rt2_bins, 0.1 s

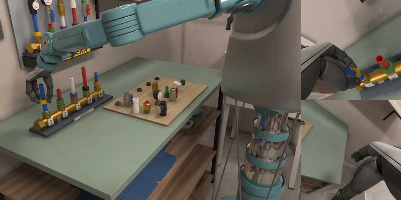R 378 -292 261, 0 0 -100, 100 0 0, 96, tips 15 -12 123, 21 106 124, 4 106 125. L 517 624 120, -6 -4 -100, -81 -58 7, 21, tips 14 -29 125, 21 -64 125, 4 -65 125. Base. Camera -410 901 529, 70 -57 -42, -64 -77 -1

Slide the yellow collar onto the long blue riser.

0 128 128 128 128 128 128 0 128 128 128 128 128 128 128 128 128 128 129 123 128 128 128 239 128 128 128 128 128 128 128 128 128 128 128 128
